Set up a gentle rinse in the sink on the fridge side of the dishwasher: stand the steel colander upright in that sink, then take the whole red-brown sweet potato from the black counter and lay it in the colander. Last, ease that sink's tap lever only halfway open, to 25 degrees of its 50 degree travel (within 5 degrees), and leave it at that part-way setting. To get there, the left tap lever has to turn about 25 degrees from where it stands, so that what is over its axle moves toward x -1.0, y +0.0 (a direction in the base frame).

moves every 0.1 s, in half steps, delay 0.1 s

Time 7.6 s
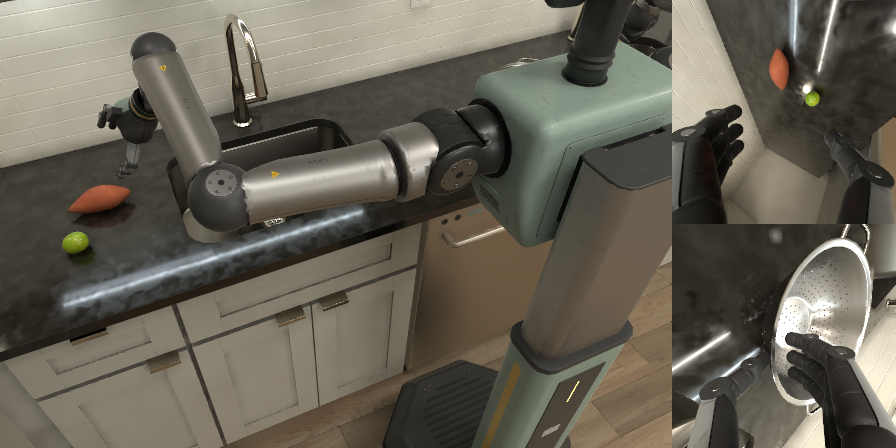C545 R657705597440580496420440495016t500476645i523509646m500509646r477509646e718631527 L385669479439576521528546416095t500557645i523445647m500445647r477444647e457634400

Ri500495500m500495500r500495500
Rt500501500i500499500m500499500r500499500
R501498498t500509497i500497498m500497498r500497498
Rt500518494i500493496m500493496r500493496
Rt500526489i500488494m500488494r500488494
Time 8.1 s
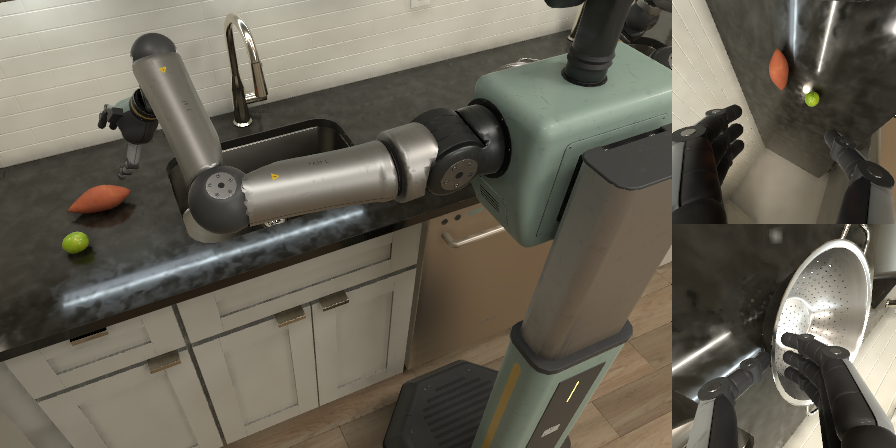C545 R657705596440580496420440495012t500477644i523506646m500506646r477506646e718631527 L385669479439576521528546416095t500557645i523445647m500445647r477444647e457634400

hold
R502506496t500509496i500495498m500497499r500495498
R502524496t500498500i500499500m500502501r500501500
R502538496t500497501i500499500
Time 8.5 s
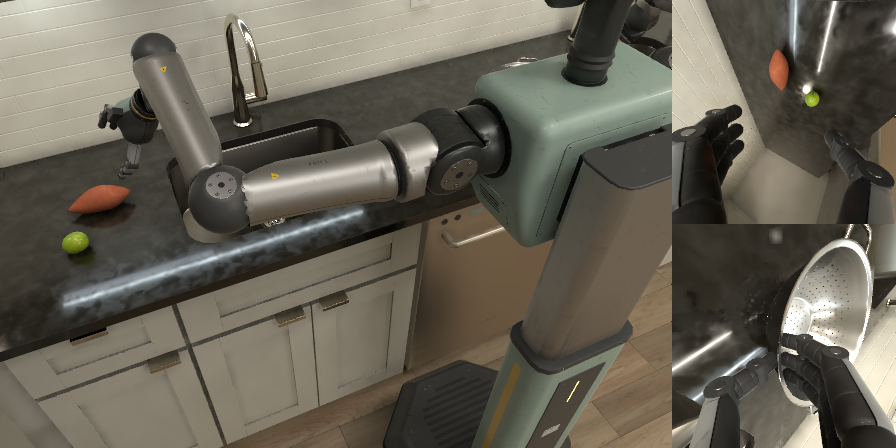C545 R657705596440580496420440495000t500485642i523504645m500502644r477503644e718632527 L385669479439576521528546416095t500557645i523445647m500445647r477444647e457634400

R498546495i500500499
R494546495t500497501i500500499m500502500
R493538497t500497500i500500499r500501500
R495524498t500495500i500503499m500505500r500504500
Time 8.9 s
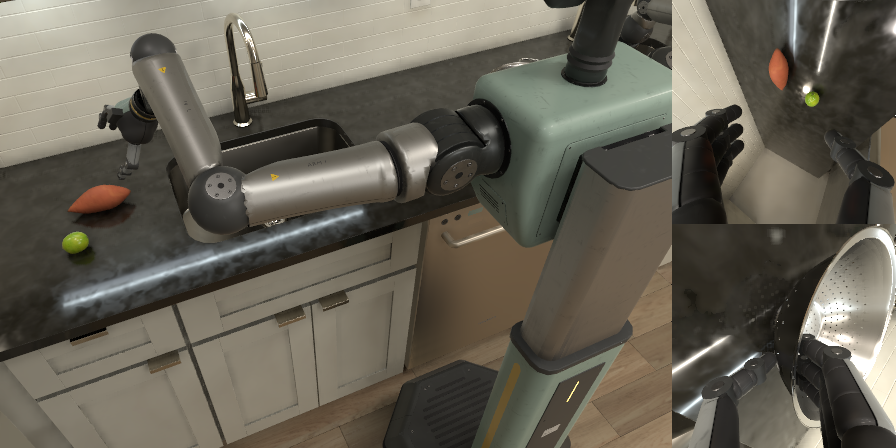C545 R656714596440580496420440494004t500482643i523506645m500504645r477505645e717633528 L385669478439576521528546416095t500557645i523445647m500445647r477444647e457634400

R500512496t500493501i500509500m500510501r500511501
Rt500493502i500515501m500514502r500516501
R503498499i500516501r500513501 L502498496
Rt500501501i500500501m500497501r500498501
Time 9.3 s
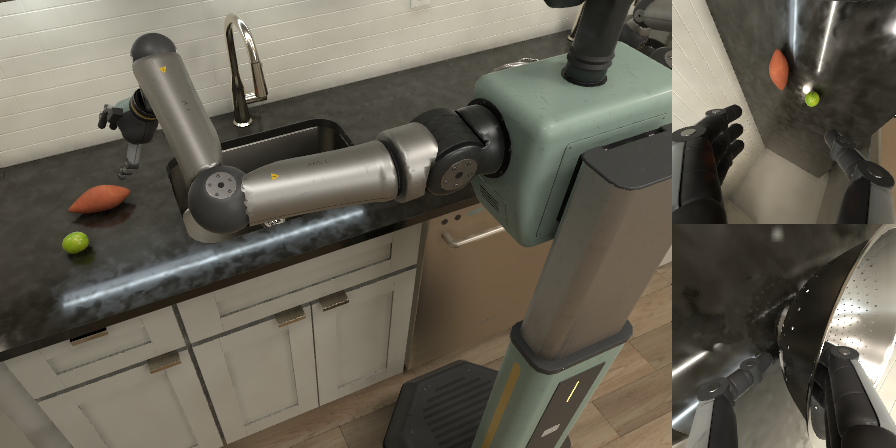C545 R655718596440580496420440495021t500476644i523517646m500515646r477517646e717634528 L385669479439576521528546416095t500557645i523445647m500445647r477444647e457634400

Rt500503501i500497501m500496501r500497501
Ri500496500m500495500
Rt500504500i500496500m500495500r500496500
Rt500505500i500495500m500494500r500495500
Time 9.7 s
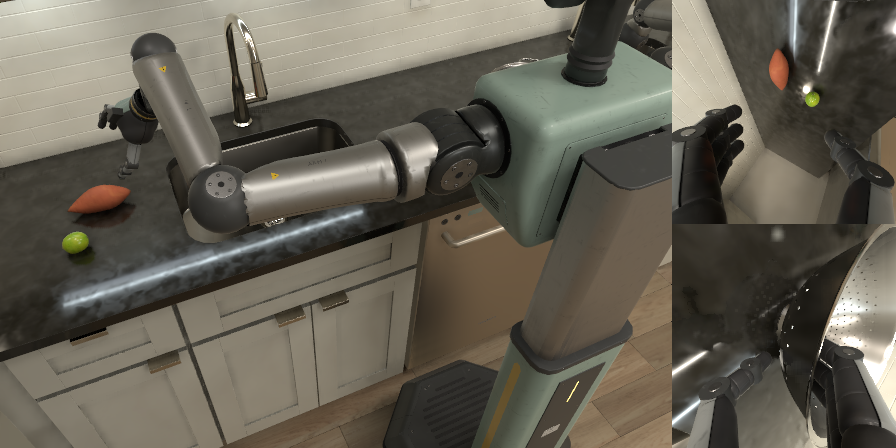C545 R655718596440580496420440495018t500477645i523517646m500513647r477516647e717634528 L385669479439576521528546416095t500557645i523445647m500445647r477444647e457634400

Rt500505500r500495500
Rt500505500i500495500m500494500r500495500
Rt500505500i500495500r500494500
Rt500505500i500495500r500494500
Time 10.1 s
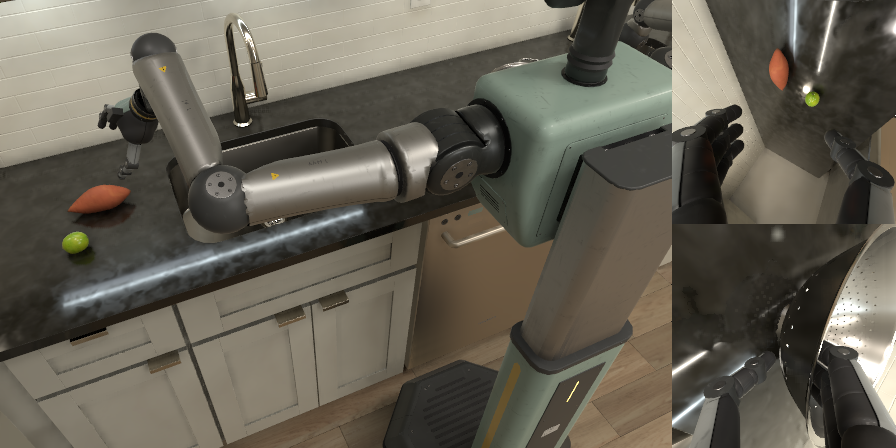C545 R655718596440580496420440495006t500482645i523512647m500506647r477510647e717634528 L385669479439576521528546416095t500557645i523445647m500445647r477444647e457634400

Rt500505500i500495500r500495500
Rt500505500i500495500m500499499
Rt500505500i500499500r500499499
R502492496t500504498i500497498m500496498r500496498
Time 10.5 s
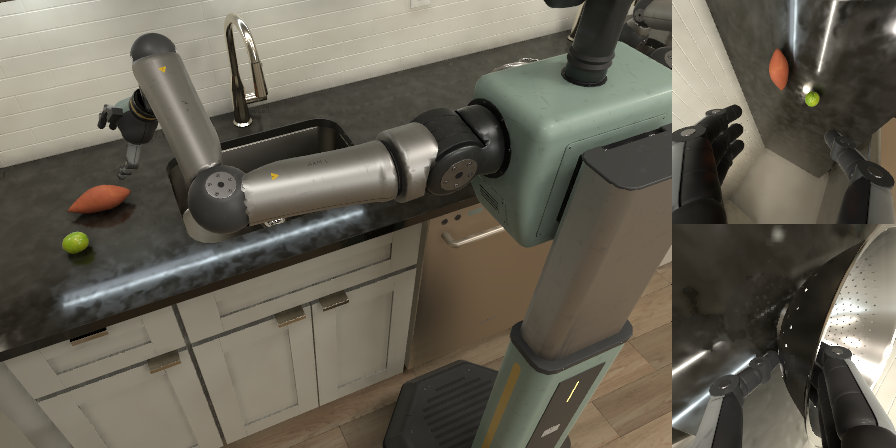C545 R655717596440580496420440495001t500487645i523508647m500505647r477506647e717634528 L385669479439576521528546416095t500557645i523445647m500445647r477444647e457634400

R502474496t500513494i500492496m500491496r500491496
R501456498t500521488i500487494m500486494r500486494
R501446498t500524486i500486493m500486493r500485493
R501448498t500524486i500486493
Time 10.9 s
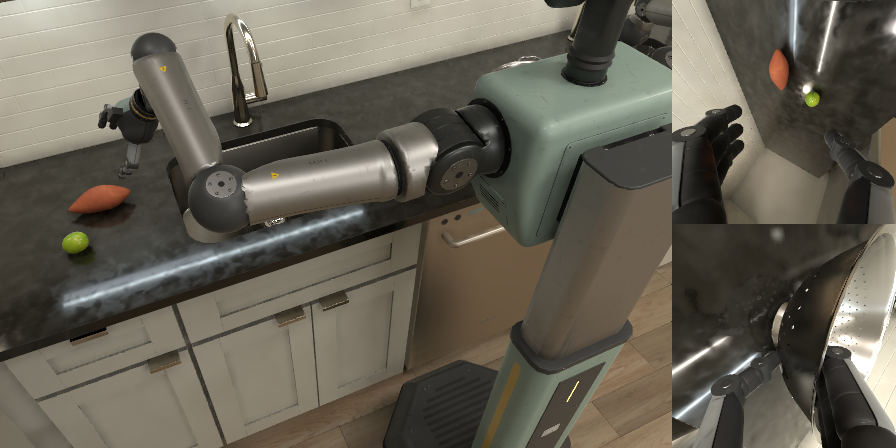C545 R655712596440580496420440495000t500487645i523507646m500503646r477504646e718633527 L385669479439576521528546416095t500557645i523445647m500445647r477444647e457634400

R501460498m500487494r500487494
R501476498
R500486500
hold
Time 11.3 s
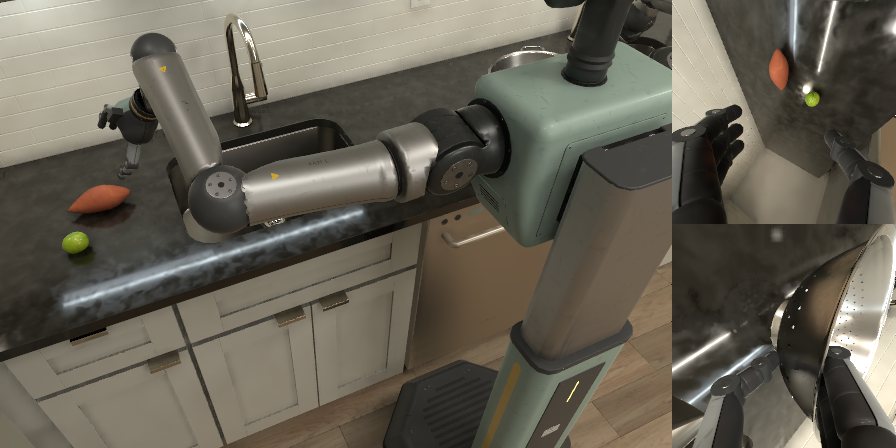C545 R655705596441580496420441495000t500488644i523507646m500503646r477504647e718632527 L385669479439576521528546416095t500557645i523445647m500445647r477444647e457634400

R501496498498500504500
hold
hold
R469496491501500503500
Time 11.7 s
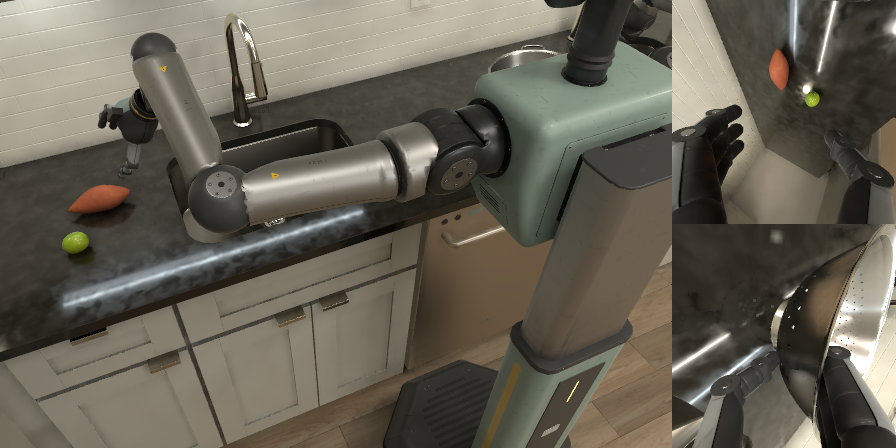C545 R655705596440580496420440495000t500488644i523507646m500503646r477504647e718632527 L385669479439576521528546416095t500557645i523445647m500445647r477444647e457634400

R436496482501502503500
R412496476e492492507
R401496475500502500500e484486517
R393496474500504500500
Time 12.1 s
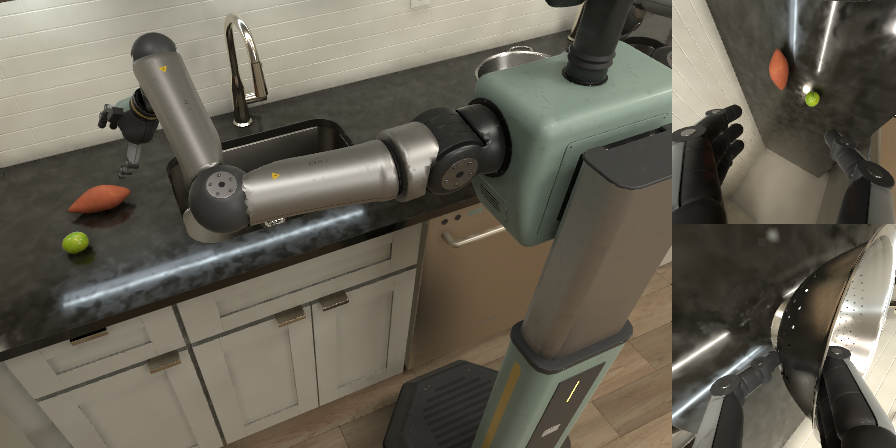C545 R643705593440580496420440496000t500488644i523507646m500503646r477504647e717631528 L385669479439576521528546416095t500557645i523445647m500445647r477444647e457634400

R396496473502504501500
R394496472502504501500
R395496475
R393496474499502502500
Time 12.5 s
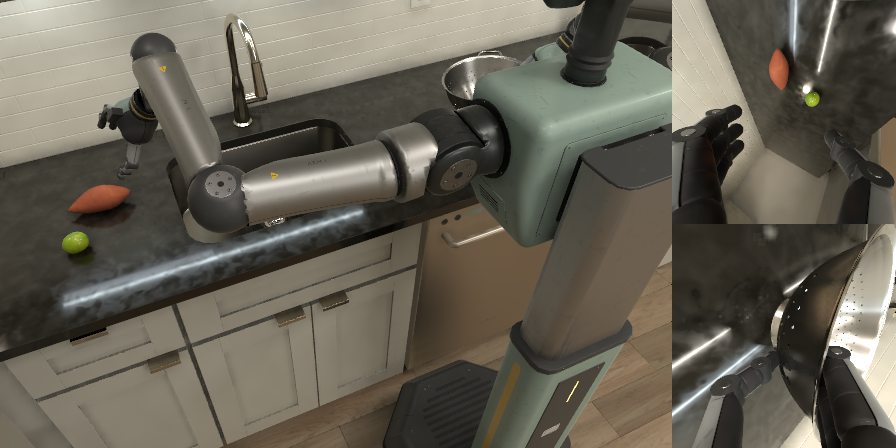C545 R620705588442582498419442498000t500488644i523507646m500503646r477504647e712629534 L385669479439576521528546416095t500557645i523445647m500445647r477444647e457634400

R395496475499502502500e446484548
R398494474502504501500e437482546
R396494473
R396496473501504503500
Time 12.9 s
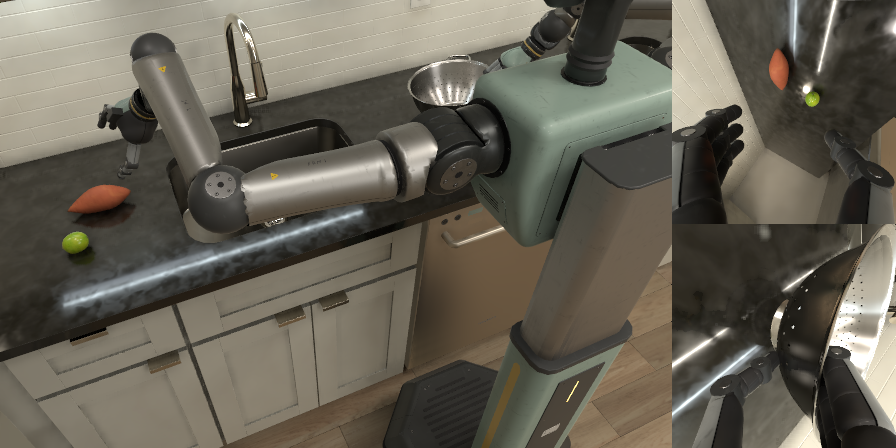C545 R593705581443582499418443500000t500488644i523507646m500503646r477504647e696625547 L385669479439576521528546416095t500557645i523445647m500445647r477444647e457634400

R398496474
R396496473502502501500e410490543
R397494476502502501500e404484538
R395494475501504503500e402492533
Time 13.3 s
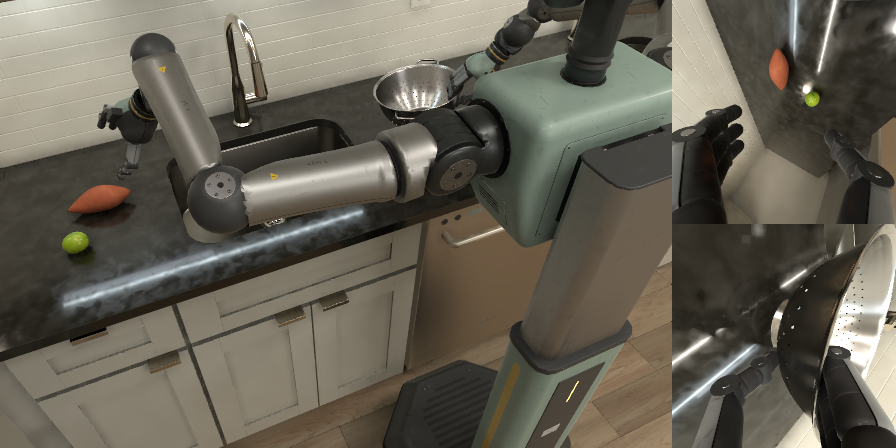C545 R570705576444583501417444501000t500488644i523507646m500503646r477504647e677623557 L385669479439576521528546416095t500557645i523445647m500445647r477444647e457634400

R396496473499504502500
R398494474500504500500
R398494474
R399496472501502503500
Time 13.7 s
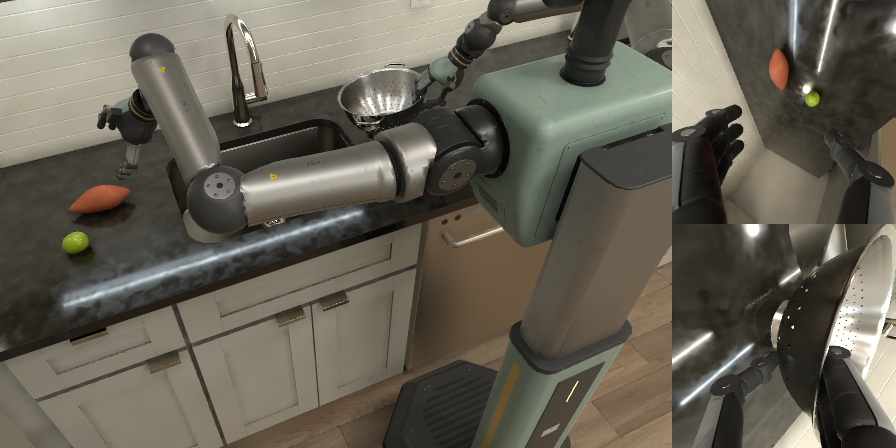C545 R546704571446584502416446504000t500488644i523507646m500503646r477504647e655622562 L385669479439576521528546416095t500557645i523445647m500445647r477444647e457634400

R399500472501504503500e388502500
R397506471
R399510472502502501500
R402520469
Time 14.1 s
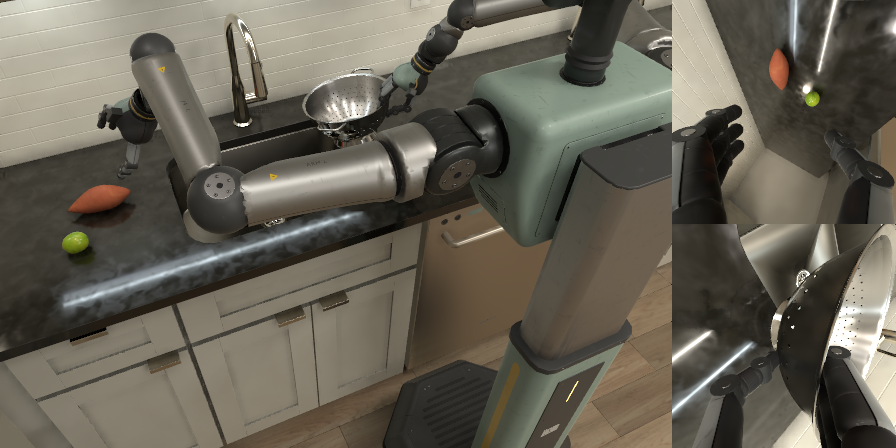C545 R526706566446584503416446505000t500488644i523507646m500503646r477504647e637623561 L385669479439576521528546416095t500557645i523445647m500445647r477444647e457634400

R404526470501502503500e391526473
R408534470e397528467
R413540470501502503500
R414548466
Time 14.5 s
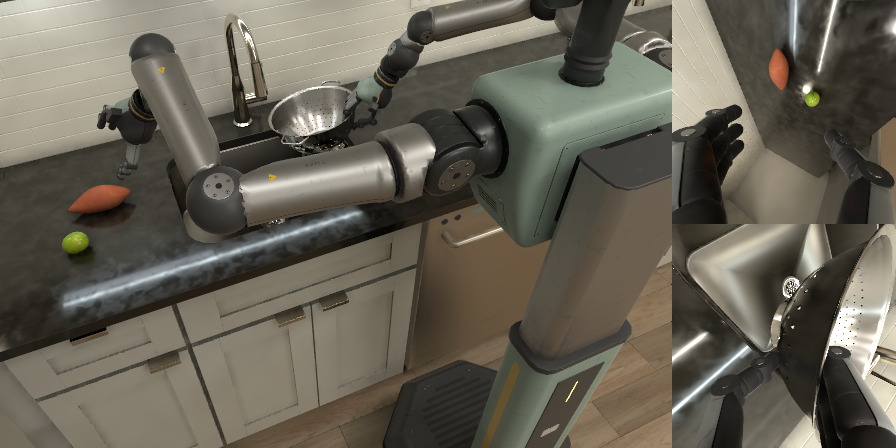C545 R503712559447585503415447506000t500488644i523507646m500503646r477504647e614628556 L384669479439576521528546416095t500557645i523445647m500445647r477444647e457634400

R418554468
R422558469
R430558471
R451542478
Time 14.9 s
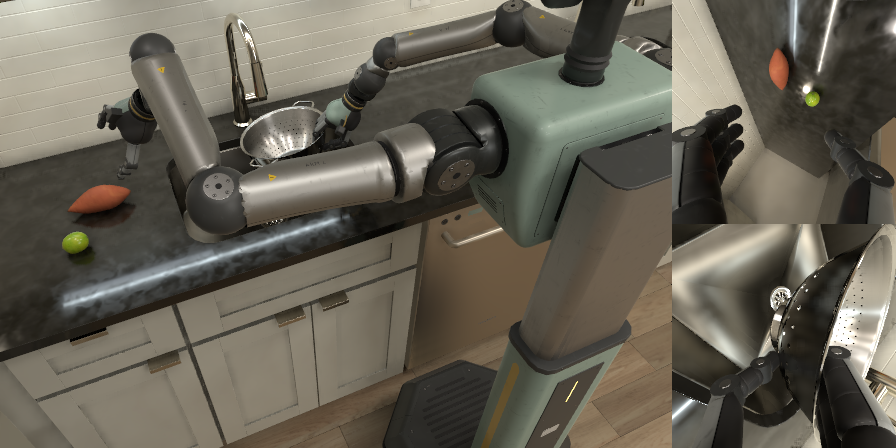C545 R484725552448585503415447506000t500488644i523507646m500503646r477504647e594639544 L385669479439576521528546416095t500557645i523445647m500445647r477444647e457634400

R469526486
R489510495
hold
Rt500525486i500487494m500488494
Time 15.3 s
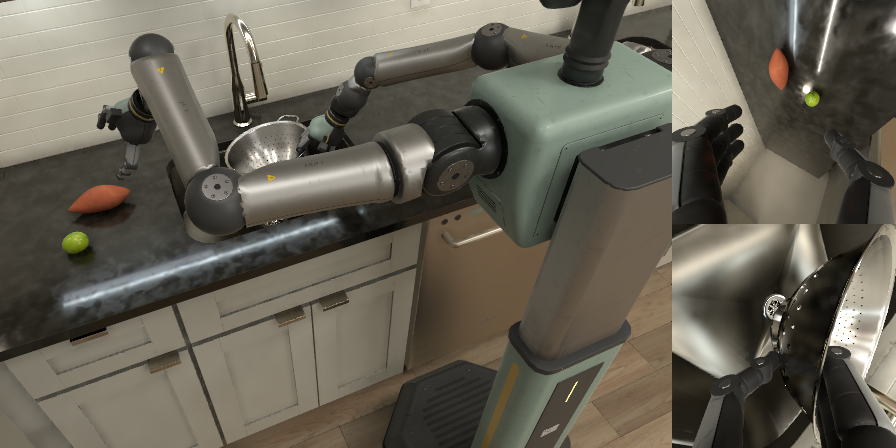C545 R475732549447585504415447506000t500488644i523507646m500503646r477504647e585645535 L384669479439576521528546416095t500557645i523445647m500445647r477444647e457634400

R504496500
hold
R503504499e492504494 L504506495e502502501
R503516497e494516495 L504518495e498516499
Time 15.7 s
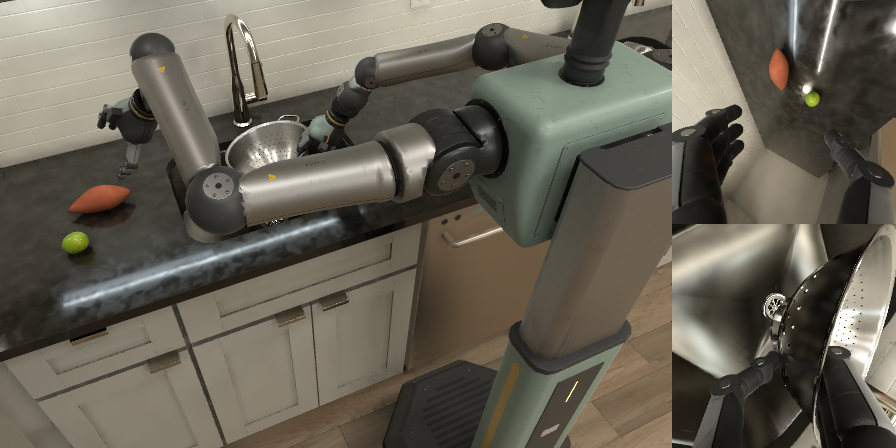C545 R475732549447585504415447506000t500488644i523507646m500503646r477504647e585645535 L385669479439576521528546416095t500557645i523445647m500445647r477444647e457634400

R503530497e494532493 L504534495e499532502
R505532498e496534494 L505532498e499532502
R504516500e497524497 L505518498e497518501
R504504500e496516498 L506508496e498506499
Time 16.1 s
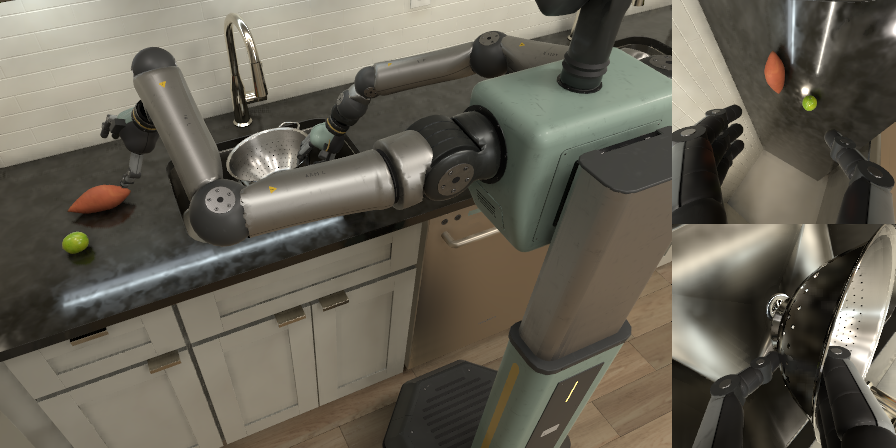C545 R475739549447585504415447506000t500488644i523507646m500503646r477504647e584651534 L384676479439576521528546416095t500557645i523445647m500445647r477444647e457642400

R505502498e496512498 L506504496e498502499
R503504497e496512498 L504506495e497502501
R503514499e495524498 L503516497e498512499
R503518499e497528497 L503520497e498516499
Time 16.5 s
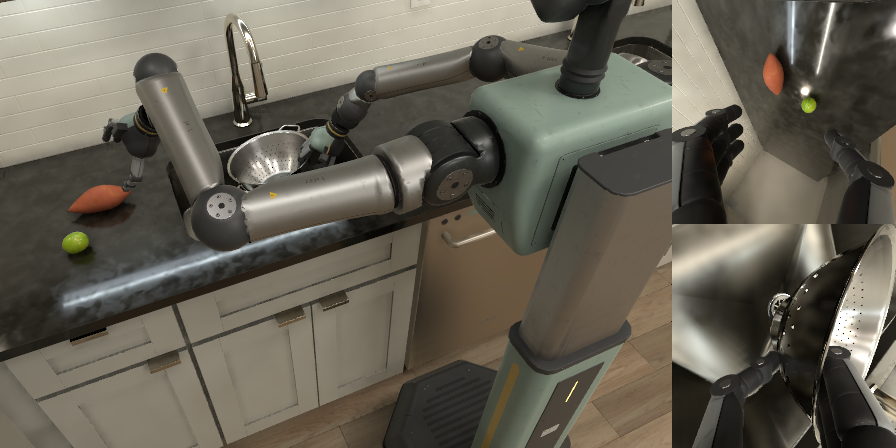C545 R475740549447585504415447506000t500488644i523507646m500503646r477504647e584652534 L385678478439576521528546416095t500557645i523445647m500445647r477444647e457643400

R503516499e496524498 L503518497e498514499
R504520500e496526498 L506520496e498518499
R505520498e496528498 L506522496e498520499
R505518498e497528497 L504522495e497520501
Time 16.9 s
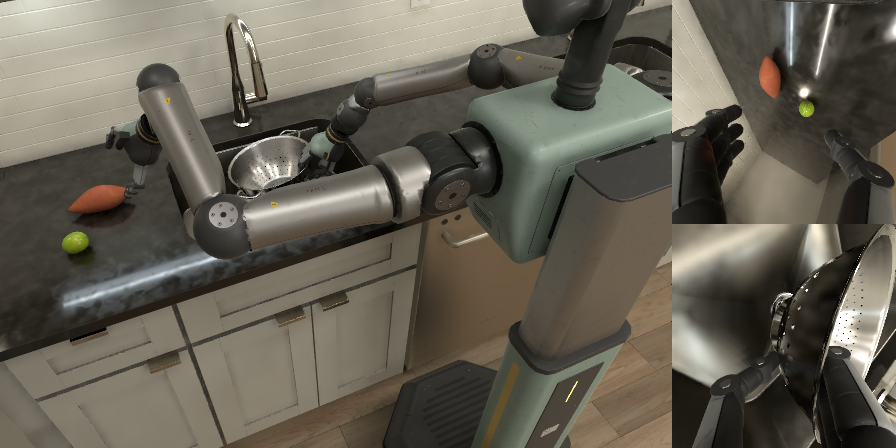C545 R475747549447585504415447506000t500488644i523507646m500503646r477504647e584659534 L385684479439576521528546416095t500557645i523445647m500445647r477444647e457650400

R503510499e497520497 L503514497e498512499
R503508499e496518498 L505510498e498504499
R503512499e496522498 L506514496e498510499
R505518498e496526498 L504520495e498518499
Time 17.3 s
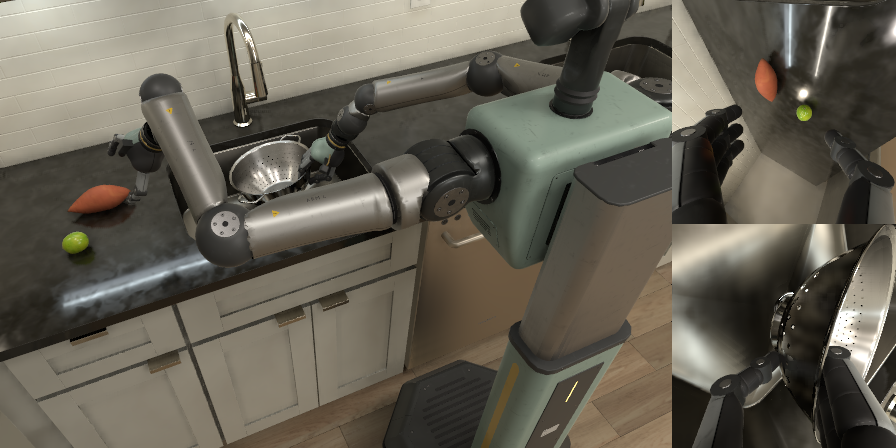C545 R475750549447585504415447506000t500488644i523507646m500503646r477504647e584661534 L385687479439576521528546416095t500557645i523445647m500445647r477444647e457652400

R503518499e497524497 L503520497e497518501
R503520499e496528498 L503520497e497518501
R503522499m500489495r500487493e498532499 L504524495e498522499
R504526500e498536499 L504530495e498526499
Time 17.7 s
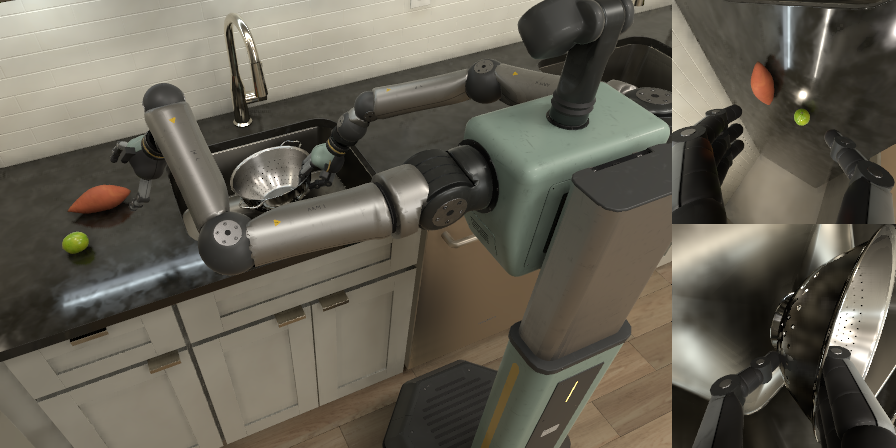C545 R475755549447585504415447506000t500488644i523507646m500503646r477504647e584666534 L385692479439576521528546416095t500557645i523445647m500445647r477444647e457657400

R505526498e497536497 L505528498e498524499
R503516497e497524497 L505516498e498514499
R503510499e496518498 L503510497e498508499
Re497518501 L504506495e498500499
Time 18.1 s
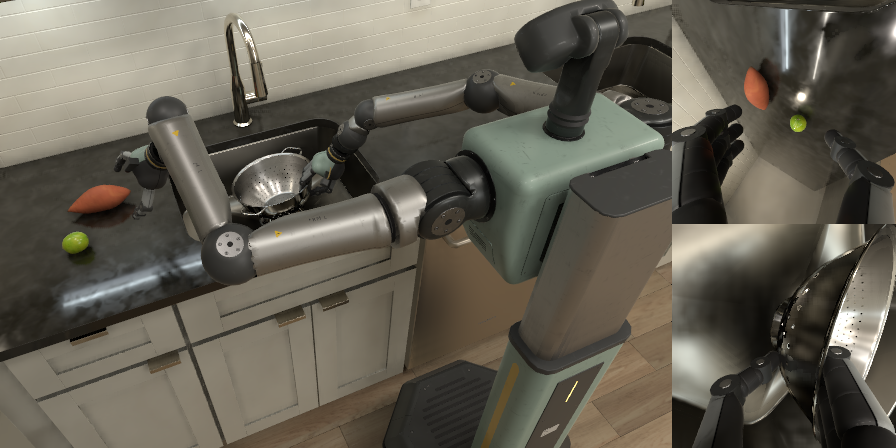C545 R475761549447585504415447506000t500488644i523507646m500503646r477504646e584673535 L385698479439576521528546416095t500557645i523445647m500445647r477444647e457664400

Re497510501 Le499492497
hold
hold
hold
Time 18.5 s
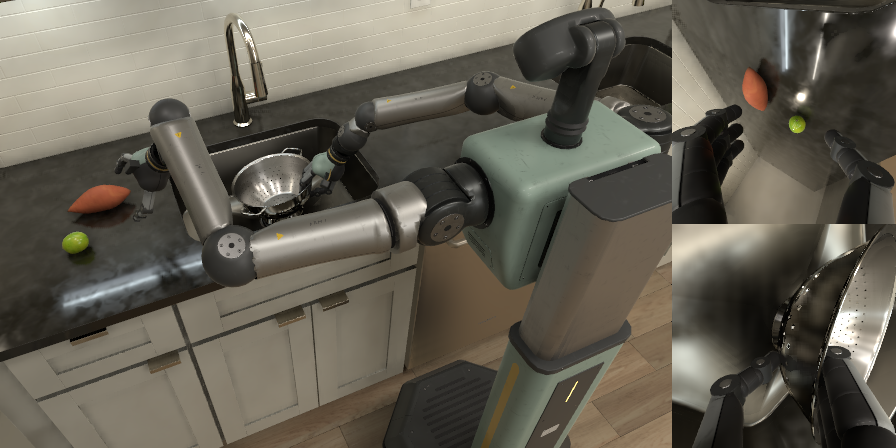C545 R475762549447584504416446506000t500488644i523507646m500503646r477504646e585674535 L385699478439576521528546416095t500557645i523445647m500445647r477444647e457664400

R503512497
R505526498
R503530497
R503526499501500498500t500519490i500490495m500491496r500490495
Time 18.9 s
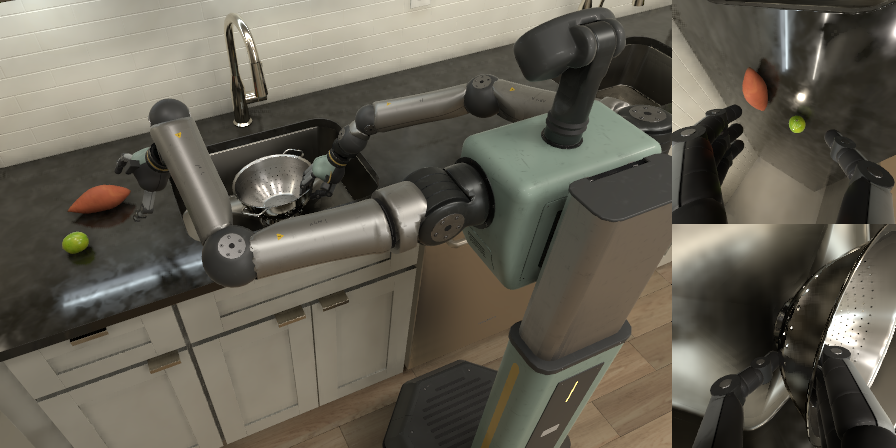C545 R475766549447584504416446506000t500488644i523507646m500503646r477504646e584677534 L385699478439576521528546416095t500557645i523445647m500445647r477444647e457664400

Rt500507497i500497499m500497499r500497499
R503502499t500499500i500501500m500501500r500501500
hold
Ri500501500m500501500r500501500
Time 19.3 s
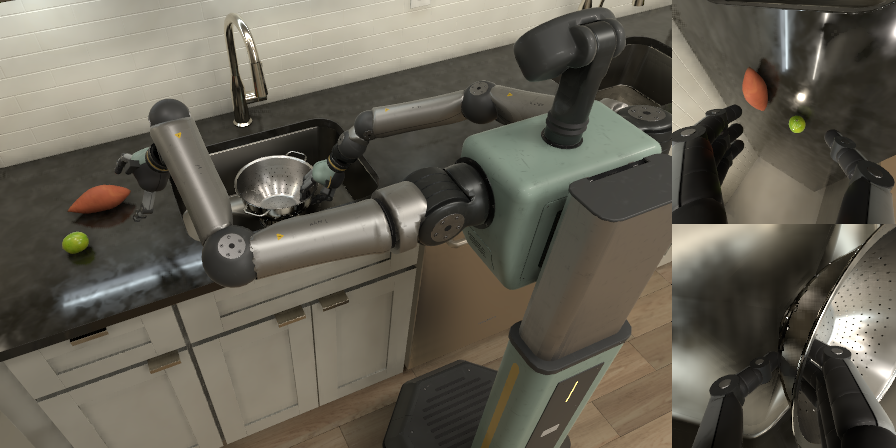C545 R475768549447585504415447506000t500486645i523508646m500503647r477504646e583679532 L385699478439576521528546416095t500557645i523445647m500445647r477444647e457664400

Rt500500499i500501500m500501500r500501500
Rt500498500i500503500m500503500r500503500
Rt500493500i500509500m500510500r500510500
Rt500487500i500512500m500516499r500515500
Rt500486500i500513500m500516500r500516500
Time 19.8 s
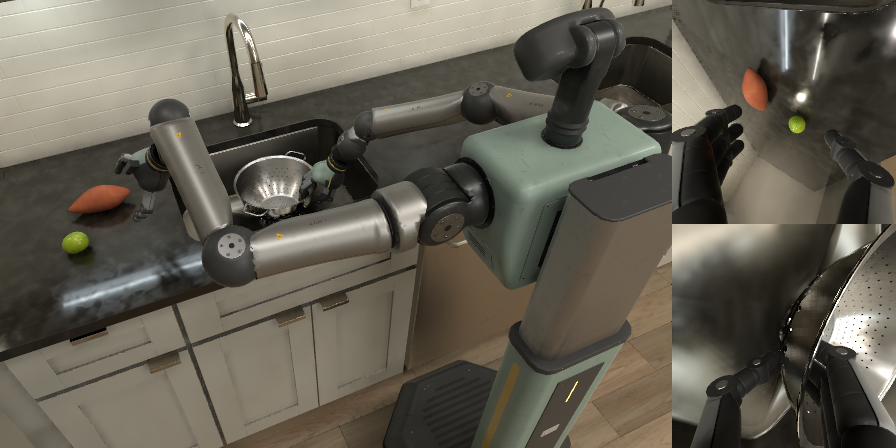C545 R475769549447585504415447506009t500483644i523513646m500509647r477510646e583679532 L385699478439576521528546416095t500557645i523445647m500445647r477444647e457664400

Rt500488500i500511500m500514500r500513500
Rt500494500
hold
Rt500501500r500502500
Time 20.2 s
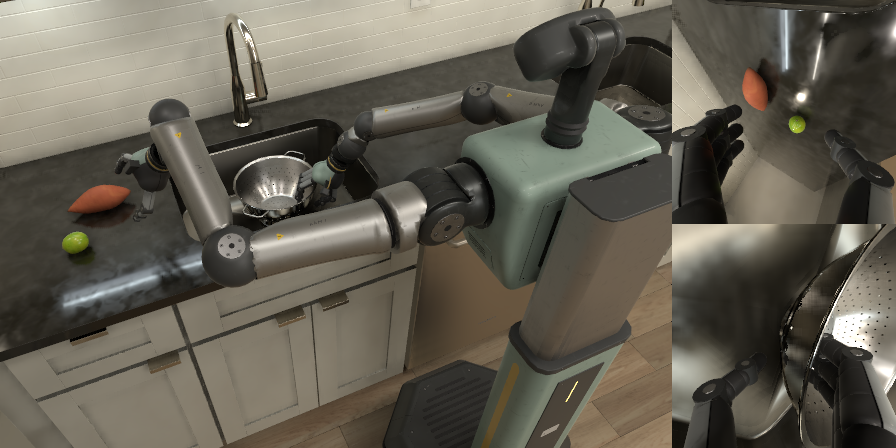C545 R475769549447585504415447506037t500471645i523526646m500526646r477526647e583679532 L385699478439576521528546416095t500557645i523445647m500445647r477444647e457664400

Rt500502500
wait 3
R505498498
R507498499
hold
hold
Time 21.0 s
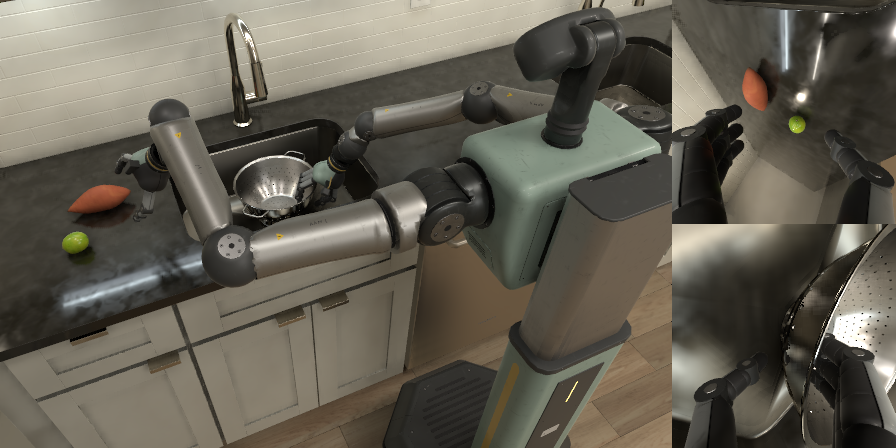C545 R476769549447585504415447506036t500472645i523526646m500526646r477526647e583679533 L385699478439576521528546416095t500557645i523445647m500445647r477444647e457664400

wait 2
L499498497
L492496494502498501500
L484496491504498502500
L478498490505498502500e500522504
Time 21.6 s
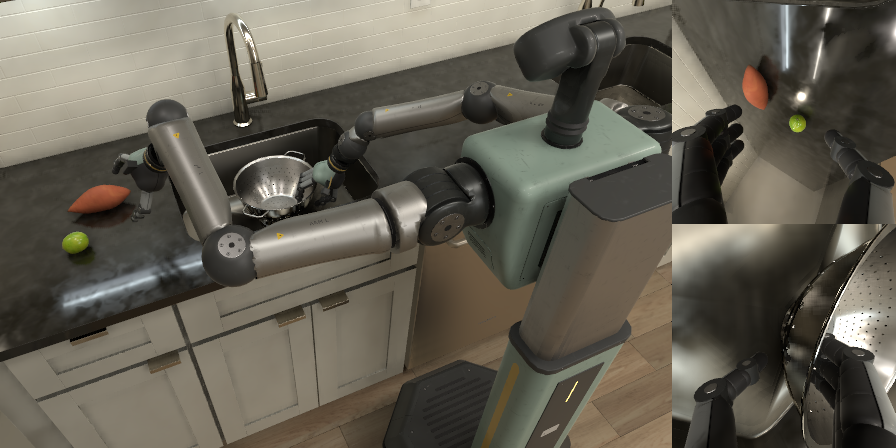C545 R476769549447585504415447506036t500472645i523526646m500526646r477526647e583679533 L383699478438576521528547416095t500557645i523445647m500445647r477444647e457664400

L471500491505496502500e497526507
L467500492505494502500e497520512
L462500492505494504500e496528518
L463506494504496502500e495534520
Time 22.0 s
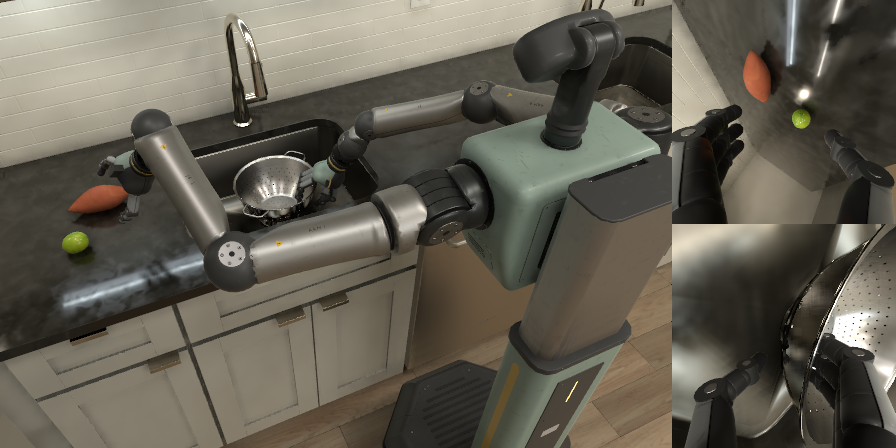C545 R476768549447585504415447506036t500472645i523526646m500526646r477526647e583679533 L375699476437574522530550419095t500557645i523445647m500445647r477444647e457669401

L463508499504496502500e495532526
L463510505504496502500e495534531
L466514513e494534543
L469510521e493526550
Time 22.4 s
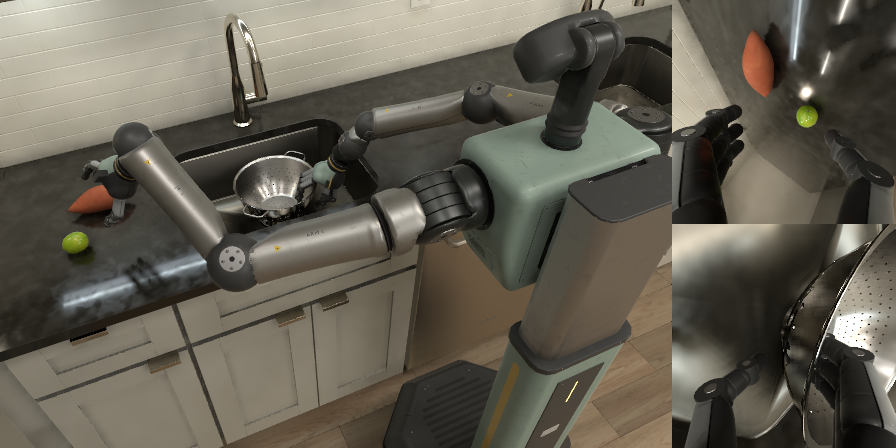C545 R476769549447585504415447506036t500472645i523526646m500526646r477526647e583679533 L366702477436573523532553421095t500557645i523445647m500445647r477444647e456676407

L474510528
L480506535500500500500
L484502541498502499500
L487496544496504500500
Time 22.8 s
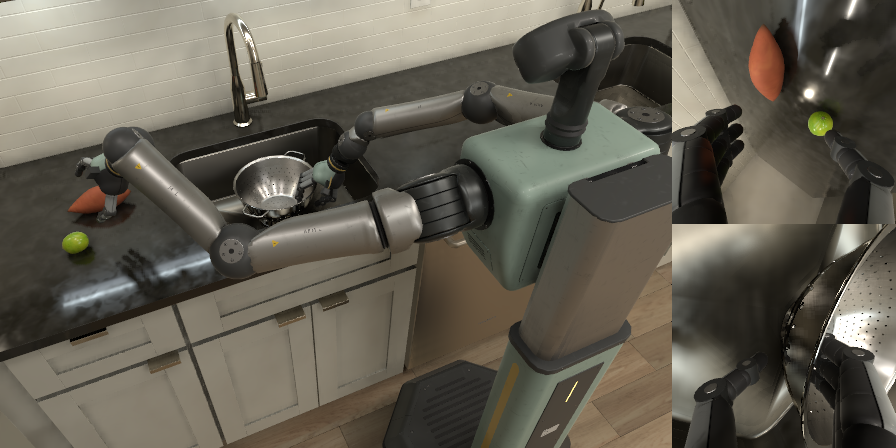C545 R476769549447585504415447506036t500472645i523526646m500526646r477526647e583679533 L360705485437574523532552421095t500557645i523445647m500445647r477444647e454680421

L493492545493506501500
L498488543495506502500
L499484541496504500500
L501482536496504500500
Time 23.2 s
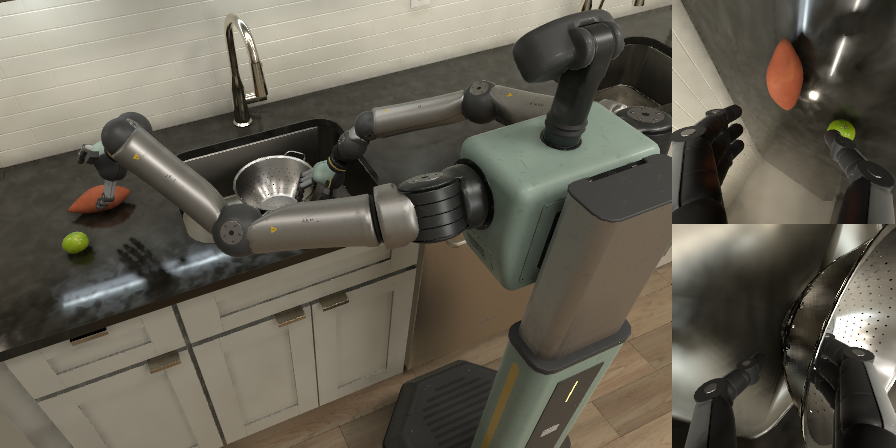C545 R476769549447585504415447506036t500472645i523526646m500526646r477526647e583679533 L358704494438575522529548417095t500557645i523445647m500445647r477444647e454679429

L504482530495504502500
L505484524495504502500
L505486518
L504490511
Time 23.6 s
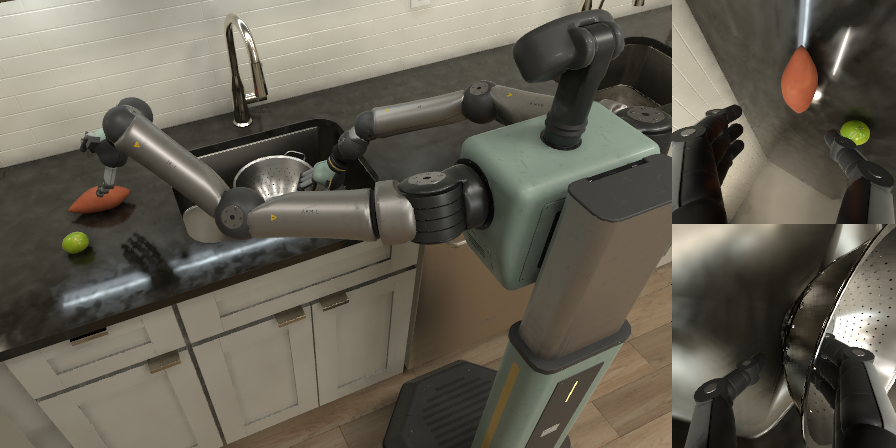C545 R476769549447585504415447506036t500472645i523526646m500526646r477526647e583679533 L358701501439576521526545415095t500557645i523445647m500445647r477444647e454676438

L503494503500502500500
L504496500
hold
hold
hold
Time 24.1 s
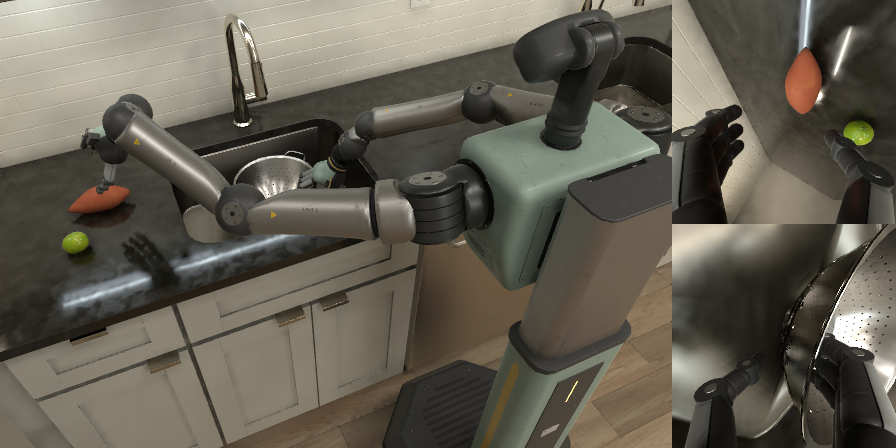C545 R476769549447585504415447506036t500472645i523526646m500526646r477526647e583679533 L358700502439576522526545414095t500557645i523445647m500445647r477444647e454676439

hold
hold
L507496499
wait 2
R505492498t500499500i500501500m500501500r500501500 L504500500t500498500i500499499m500499499r500499499
R512470499t500496500i500504500m500505500r500505500 L497524503t500495500i500502499m500502499r500502499
